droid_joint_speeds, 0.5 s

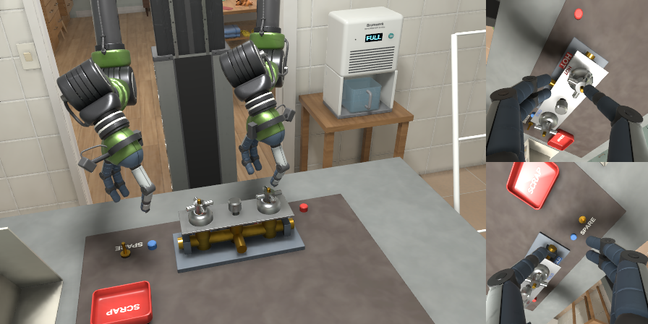R joints 4 13 105 27 -87 142, 577 -208 178, 0 0 -100, -76 -65 0, 55, tips 0 -37 145, 12 35 146, -12 35 147. L joints -23 14 103 -27 -92 -137, 549 71 172, -6 -3 -100, 89 46 -7, 46, tips 0 33 146, 12 -31 147, -12 -30 146. Torso joints 790. Base. Camera 1346 -131 693, -84 17 -51, 22 98 -4

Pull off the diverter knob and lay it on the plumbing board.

[0.00, 0.00, 0.00, 0.00, 0.00, 0.00, 0.56, 0.000, 0.000, 0.000, 0.000, 0.000, 0.000, 0.000, 0.000, 0.000, -0.15, 0.18, -0.36, 0.08, 0.23, -0.07, 0.63, 0.000, 0.000, 0.000, 0.000, 0.000, 0.000, 0.000, 0.000, 0.000, 0.000, 0.000, 0.000, 0.000]
